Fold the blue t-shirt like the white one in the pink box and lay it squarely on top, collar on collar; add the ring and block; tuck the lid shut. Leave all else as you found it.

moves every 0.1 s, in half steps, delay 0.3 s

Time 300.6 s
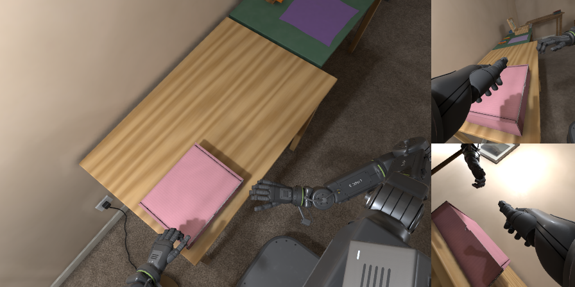C567 R524751306424564512436423498000t554580567i519568588m505571593r489566589l473557576e638717330 L467734263544589516495521402000t554420567i520432588m504429593r489434588l473442577e463695162

R502500499
hold
hold
hold
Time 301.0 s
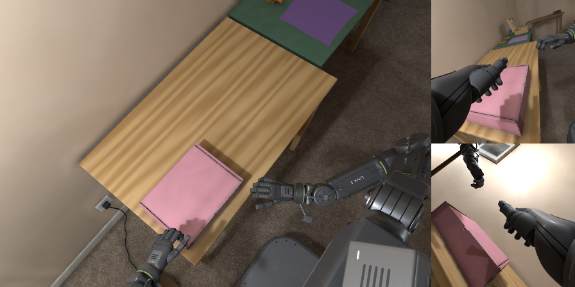C567 R524751307424564511436423498000t554580567i519568588m505571593r489566589l473557576e638716331 L467734263544589516494521402000t554420567i520432588m504429593r489434588l473442577e463695162

hold
hold
hold
hold
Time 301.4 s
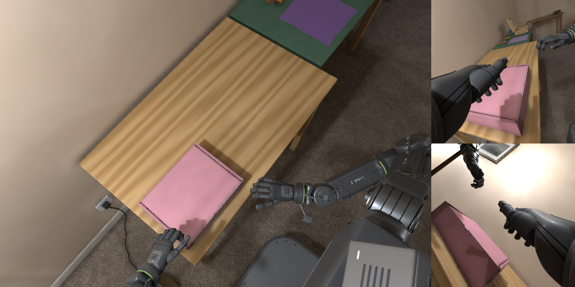C567 R524751306424564511436423498000t554580567i519568588m505571593r489566589l473557576e638717330 L467734263543589516494521402000t554420567i520432588m504429593r489434588l473442577e463695162

hold
